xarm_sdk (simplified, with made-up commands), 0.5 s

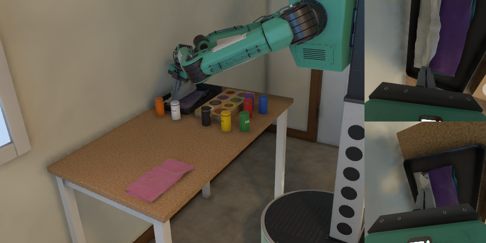R 754 -68 92, 31 0 -95, -95 1 -31, 2. L 747 98 93, 32 1 -95, -95 0 -32, 2. Base. Camera -386 1547 779, 55 -72 -43, -81 -58 -8
right.set_servo_cartesian([754.5, -67.6, 92.2, -161.7, 0.1, -90.5])
right.set_gripper_position(14)
left.set_servo_cartesian([746.8, 98.1, 92.6, -161.2, 0.4, -90.1])
left.set_gripper_position(13)
base.move(0.0, 0.0, 0.0)

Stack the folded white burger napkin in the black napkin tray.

right.set_servo_cartesian([727.3, -68.1, 65.3, -159.0, -0.2, -90.5])
right.set_gripper_position(0)
left.set_servo_cartesian([716.4, 98.3, 67.5, -158.7, 0.5, -90.3])
left.set_gripper_position(0)
base.move(0.0, 0.1, 0.0)
